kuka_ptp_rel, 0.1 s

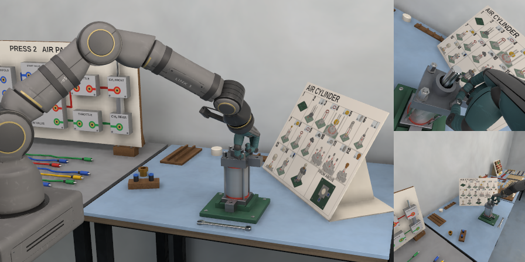R joints 42 45 -14 78 57 40 -62, 476 -384 946, 7 16 -99, 91 -40 0, 1, tips 15 28 90, 16 47 91, 6 36 58. Torso joints 582. Base. Camera -850 -769 1414, 90 35 -27, 35 -94 -2

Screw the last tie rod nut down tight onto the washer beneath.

PTP_REL {A1 -9.32, A2 1.17, A3 -9.03, A4 2.03, A5 -2.85, A6 -3.11, A7 16.21}
GRIP(0.0)
SET_thumb({thumb_x 1.0, thumb_y 2.0, thumb_z -2.9})
SET_index({index_x 0.4, index_y -2.1, index_z -3.0})
SET_middle({middle_x 0.0, middle_y 0.1, middle_z -1.7})
